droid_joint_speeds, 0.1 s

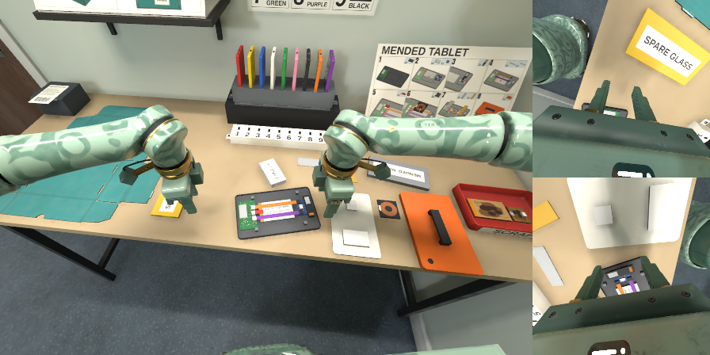R joints 88 41 -100 108 -130 92 135, 451 -175 57, 1 0 -100, -100 6 -1, 66. L joints 84 37 -91 104 -134 100 131, 465 149 71, 1 -1 -100, 100 6 1, 40. Torso joints 305. Base. Head -4 52. Camera 155 -6 534, 62 -5 -78, -7 -100 0

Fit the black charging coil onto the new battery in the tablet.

[0.00, 0.65, -0.01, 0.14, 0.02, -0.11, -0.34, 0.40, 0.00, 0.00, 0.00, 0.00, 0.00, 0.00, 0.00, 0.64, 0.000, 0.000, 0.000, 0.00, 0.00, 0.00]
